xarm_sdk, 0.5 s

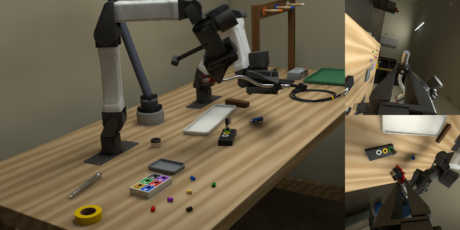R 326 -80 201, 19 55 -82, -46 78 42, 13. L 476 20 165, 36 -93 10, 2 12 99, 23. Camera 1006 -1376 544, -53 80 -29, 84 53 -7
right.set_servo_cartesian([326.5, -79.5, 201.1, 152.9, 23.4, -161.1])
right.set_gripper_position(151)
left.set_servo_cartesian([475.8, 19.9, 165.4, 84.0, 3.4, 20.6])
left.set_gripper_position(259)

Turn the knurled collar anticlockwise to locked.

right.set_servo_cartesian([326.5, -77.4, 199.0, 197.3, 25.6, -137.3])
right.set_gripper_position(134)
left.set_servo_cartesian([476.8, 20.3, 162.6, 84.6, 3.6, 21.0])
left.set_gripper_position(145)
